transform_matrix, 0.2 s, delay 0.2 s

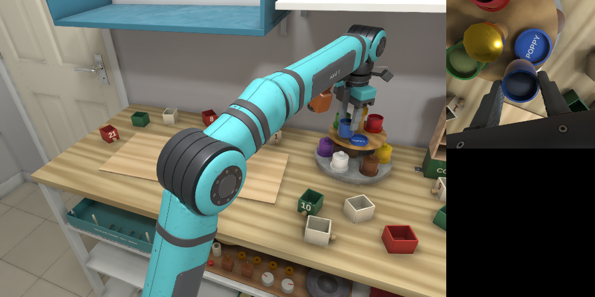R 653 -517 175, 0 1 -100, -91 -41 0, 44. Camera -154 -244 641, 82 10 -57, 8 -100 -6
matrix: 0.411 -0.911 -0.001 0.653 -0.911 -0.411 0.007 -0.517 -0.007 -0.002 -1.000 0.175; gripper: 0.044

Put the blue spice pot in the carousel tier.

matrix: 0.457 -0.890 0.001 0.642 -0.890 -0.457 0.001 -0.557 -0.001 -0.002 -1.000 0.172; gripper: 0.034
